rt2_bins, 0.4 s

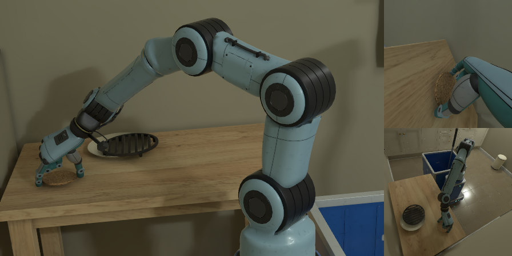R 770 -467 16, 13 -40 -91, 95 30 0, 68, tips 17 -3 148, 17 112 149, 8 53 75, -12 51 66, -26 49 61. Camera 500 1192 761, -6 -93 -35, -99 9 -6

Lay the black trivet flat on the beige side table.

0 128 128 128 128 128 128 82 128 123 128 128 134 128 128 127 135 128 126 132 128 127 133
